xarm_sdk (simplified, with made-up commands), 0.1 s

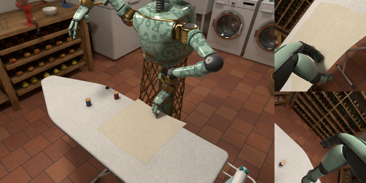R 430 -146 1256, 0 0 -100, 100 0 0, 81, tips 13 -10 103, 18 89 104, 3 90 105. L 283 187 894, -9 0 -100, -100 0 9, 40, tips 13 -13 104, 18 -66 105, 4 -66 105. Camera 958 620 1618, -60 -52 -61, -65 76 0
right.set_servo_cartesian([430.4, -146.4, 1256.4, -179.9, 0.0, 90.0])
right.set_gripper_position(850)
right.move_thumb(12.6, -10.3, 103.3)
right.move_index(17.8, 89.0, 104.3)
right.move_middle(3.4, 89.6, 105.3)
left.set_servo_cartesian([282.7, 186.6, 894.5, 174.7, 0.2, -90.3])
left.set_gripper_position(424)
left.move_thumb(12.7, -13.4, 104.4)
left.move_index(18.0, -65.9, 105.3)
left.move_middle(3.7, -66.3, 105.3)

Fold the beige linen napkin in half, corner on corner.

right.set_servo_cartesian([430.6, -145.7, 1256.4, -179.9, 0.0, 90.0])
left.set_servo_cartesian([275.2, 194.0, 903.4, 180.7, 0.1, -90.2])
left.set_gripper_position(408)
left.move_thumb(12.8, -13.8, 104.5)
left.move_index(18.3, -66.5, 105.3)
left.move_middle(2.7, -62.3, 104.3)
